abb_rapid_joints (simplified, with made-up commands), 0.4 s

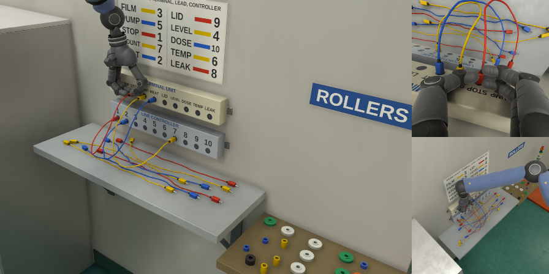R joints 112 6 -125 74 -67 19 50, 943 -12 214, 14 -11 -98, -28 95 -15, 5, tips 0 -14 159, 15 12 160, -15 14 160. Torso joints 725. Base. Camera 162 -1105 697, 66 61 -43, 70 -72 5
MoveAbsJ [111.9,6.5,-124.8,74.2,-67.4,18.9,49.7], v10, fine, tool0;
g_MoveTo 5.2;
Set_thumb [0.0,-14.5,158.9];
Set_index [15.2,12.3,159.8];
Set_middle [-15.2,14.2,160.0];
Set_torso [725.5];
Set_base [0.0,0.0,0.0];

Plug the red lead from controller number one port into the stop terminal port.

MoveAbsJ [111.8,6.4,-124.8,74.0,-67.5,19.0,49.6], v10, fine, tool0;
g_MoveTo 24.4;
Set_thumb [0.0,-23.0,158.8];
Set_index [15.2,21.9,160.2];
Set_middle [-15.2,24.2,160.2];
Set_base [-0.1,-0.1,0.0];
